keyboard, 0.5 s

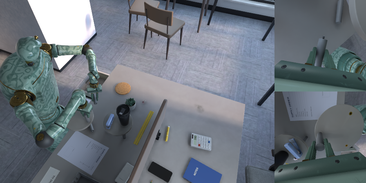R -350 1102 674, -1 100 0, -95 0 30, 25. L -345 1230 898, -6 92 -38, -95 -18 -27, 24. Base. Camera 2053, 0 78 62, 100 1 0

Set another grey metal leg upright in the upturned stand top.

R> d39 f27 w82 x10 L> d4 r28 w68 k3 q39 j14 x24
